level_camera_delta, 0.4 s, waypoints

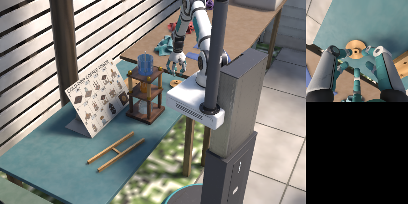R 156 1333 2149, 0 100 -1, -72 1 70, 50, tips 0 -33 147, 31 -10 146, 19 26 146, -19 27 147, -31 -10 146. Base. Camera 1438, 0 59 81, 100 0 0

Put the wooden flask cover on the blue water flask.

R507556510501500500501t500500499i500500500m500500500r500500500l500500500 B500500500
